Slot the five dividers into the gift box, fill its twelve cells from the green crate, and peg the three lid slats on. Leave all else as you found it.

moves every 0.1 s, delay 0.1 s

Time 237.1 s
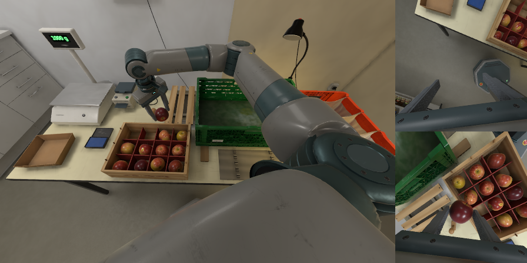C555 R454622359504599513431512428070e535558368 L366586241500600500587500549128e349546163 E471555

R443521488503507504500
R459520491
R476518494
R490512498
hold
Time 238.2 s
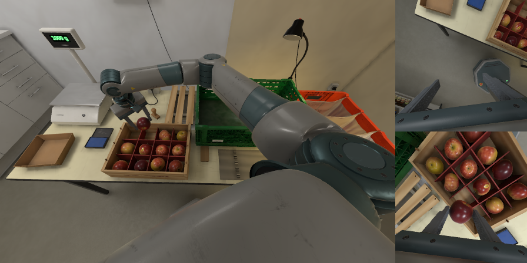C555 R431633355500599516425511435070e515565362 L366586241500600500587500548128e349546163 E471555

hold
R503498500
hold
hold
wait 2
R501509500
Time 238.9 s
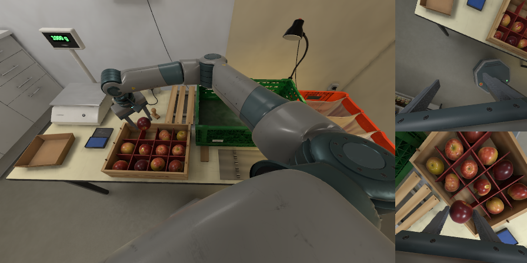C555 R432632355500599516425511435070e515565362 L366586241500600500587500548128e349546163 E471555

R501520500
R501534499
R501541499
R501544499
R502543499
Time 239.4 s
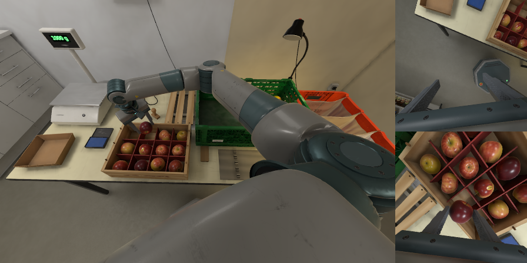C555 R432644355501599516425511435070e515571361 L366586241500600500587500548128e349546163 E471555

R501537499
R502531500
R501524500
R502518500500500500510
R501512499500500500504
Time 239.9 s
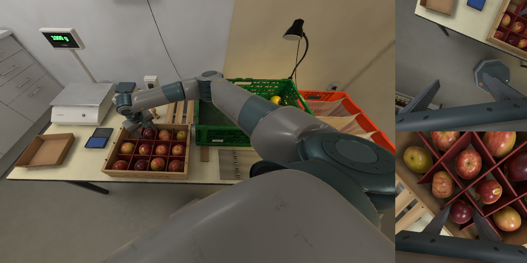C555 R432658355501599516425511435070e515579359 L366586241500600500587500548128e349546163 E471555

hold
hold
hold
R502499500
hold
hold
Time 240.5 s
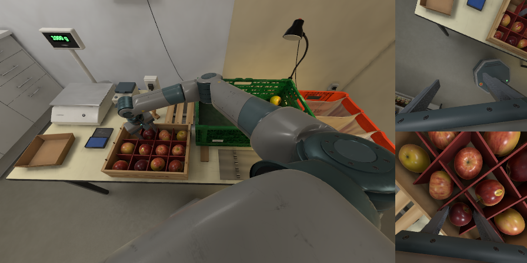C555 R432660355501599516425511435074e515581358 L366586241500600500587500549128e349546163 E471555

R501486500
R501472500
R501453500
R503442500500501500500e501466509
R512439503500503500500
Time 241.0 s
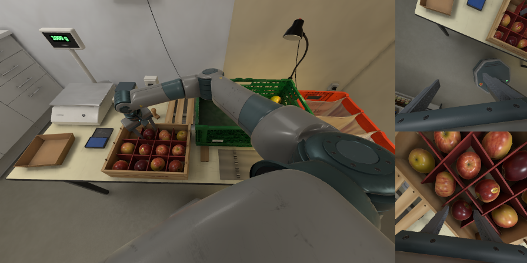C555 R432651355501599516425511435074e515577360 L366586241500600500587500548128e349546163 E471555

R524444507501505500503
R541455512501509499500
R555464517502512499500
R564471520502514499500
R567474521503514499500
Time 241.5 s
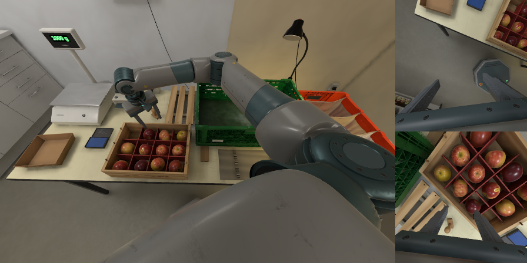C555 R445631359502598518418512443077e524565366 L366586241500600500587500548128e349546163 E471555

R569475521503515498500
R569475521503515498500
R569475521502515498500
R570477521502516498500e560475503
R571479522503516499500e561471499
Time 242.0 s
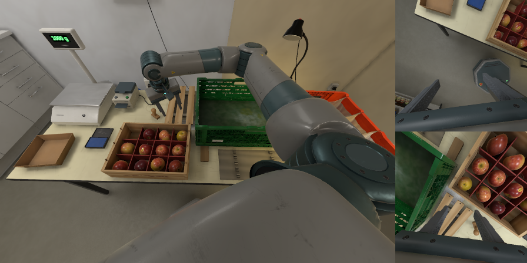C555 R472621368507598520409515462077e548559370 L366586241500600500587500549128e349546163 E471555

R571481521503515499500e562474496 Le499499502
R571483521503514499500e562484492
R571487521502515499500e562491489
R572490522503515499500e562493486
R572495522503515499500
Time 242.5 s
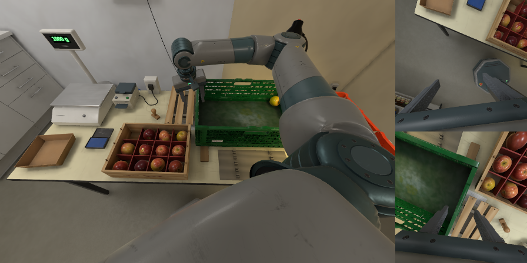C555 R500615377512597522403517482077e574552368 L366586241500600500587500549128e348546163 E471555

R571501521504515500500
R570504521504515500500
R570509521504515501500
R570512521504515501500
R570514521504515501500e551504470
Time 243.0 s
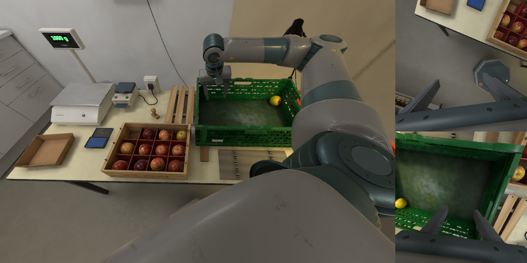C555 R528615386517596524401516504077e599551359 L366585241500600500587500548128e348546163 E471555

R570514521504515501500e548500469
R570514521504515501500
R570515521504515501500
R570514521505514501500
R570514521505514501500
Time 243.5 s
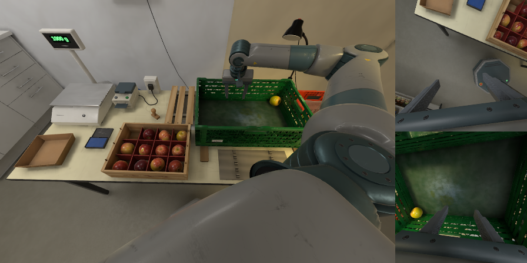C555 R556622395520595525404514526077e619552347 L366586241500600500587500549128e348546163 E471555

R570514521505515501500
R570514521504515501500
R570514521504515501500
R570513521505514502500
R570513520505515502500
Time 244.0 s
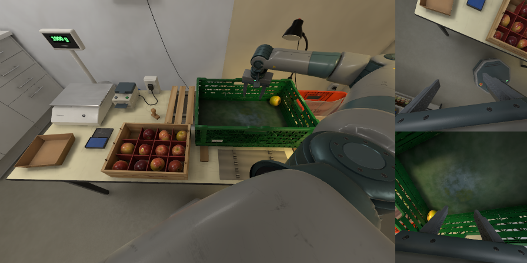C555 R584628404524594526411510545077e632553334 L366586241500600500587500548128e348546163 E471555

R570513520505515501500
R570514520505515501500
R569514521505514501500
R566513519504513501500
R560511517504512501500
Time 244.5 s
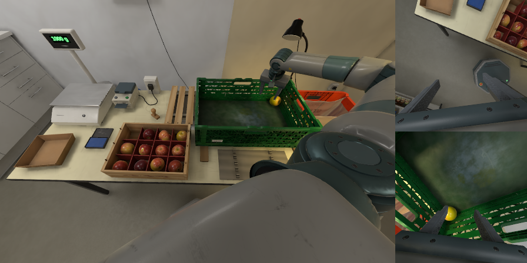C555 R612634413527593526423505563077e638552326 L366586241500600500587500548128e348546163 E471555

R547508513503510500500
R532505509503507500500
R517502505502504500500
hold
R503499500
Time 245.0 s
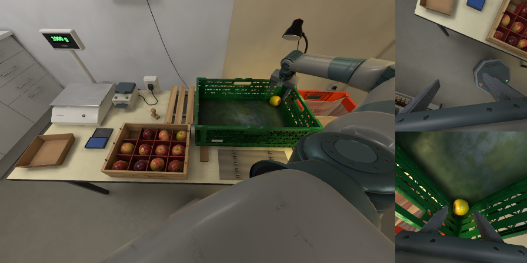C555 R628638418529592526430502572077e639552325 L366586241500600500587500548128e348546163 E471555

hold
hold
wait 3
R498499498
hold
hold
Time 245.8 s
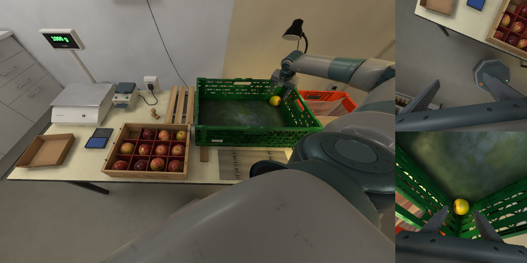C555 R628638418529592526430502572077e639552324 L366586241500600500587500548128e348546163 E471555

hold
hold
R503507502500500500497
R506517505
R509530508
R511538510
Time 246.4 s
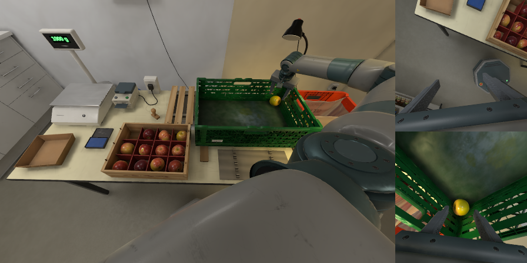C555 R629640419529592526431502572074e639553325 L366586241500600500587500548128e348546163 E471555

R512538510
R511534509
R509525507
R506518505
R503510502
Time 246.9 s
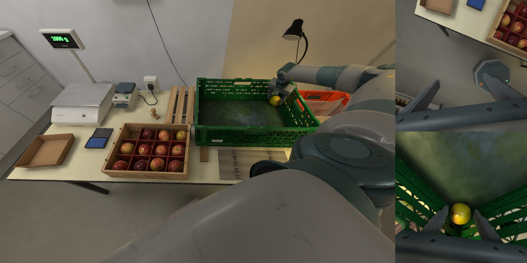C555 R633654423529592526431502572074e634557330 L366586241500600500587500548128e348546163 E471555

hold
hold
R500499499500500500493
hold
R500499499500500500493
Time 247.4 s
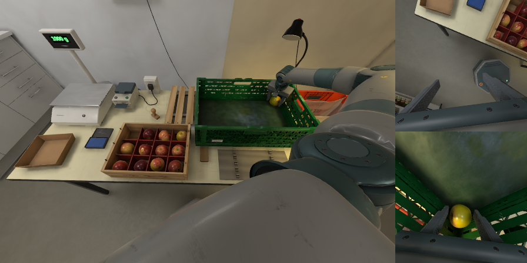C555 R634657423529592526430502572069e634559331 L366586241500600500587500549128e348546163 E471555

hold
R501499499501500500493
hold
R501499499500500500500
hold
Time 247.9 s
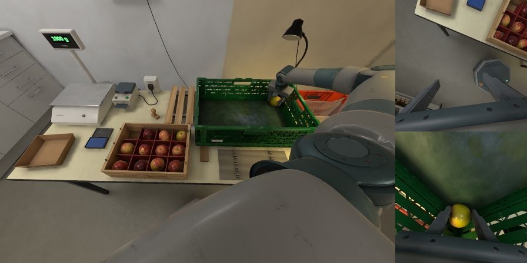C555 R634657424529592526430501572062e634559331 L366586241500600500587500548128e348546163 E471555

R501499499500500500493
R501499499500500500504
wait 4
R497487496
R492475493
R482461488
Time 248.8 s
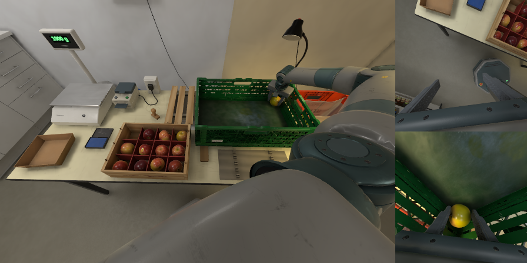C555 R634657423529592526430502572062e634558331 L366586241500600500587500548128e348546163 E471555

R471455484
R457458481499495499500
R446465480497490499500
R437473480496486499500
R432476480496485499500
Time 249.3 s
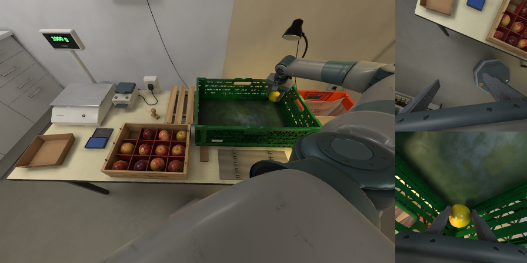C555 R621642417528592527427503569062e638554327 L366586241500600500587500549128e348546163 E471555

R429478479496485499500e491498513
R429478479496485499500e487499518
R428478479496485499500e483500521
R428479479496486499500e481501523
R428479479496486499500e478499526
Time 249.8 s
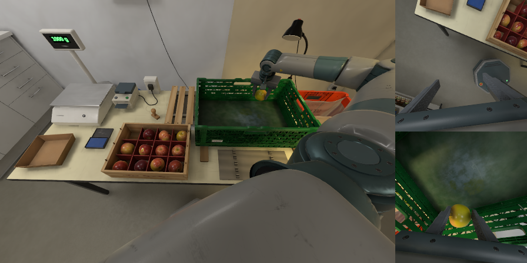C555 R593633409524593527415507552062e635553331 L366586241500600500587500549128e348546163 E471555

R429479479496486499500e474500528
R429478478496486499500e471499530
R429478478496486499500
R429478479496486499500
R430479479496485499500
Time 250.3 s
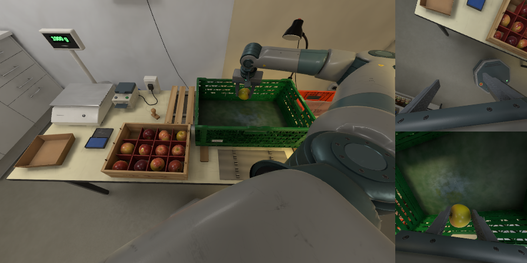C555 R564624401521594527407511534062e624553342 L366586241500600500587500548128e348546163 E471555

R430479479496485499500
R430478478496485499500
R430478478496486499500e449493533
R430479478496486499500
R430478479496486499500
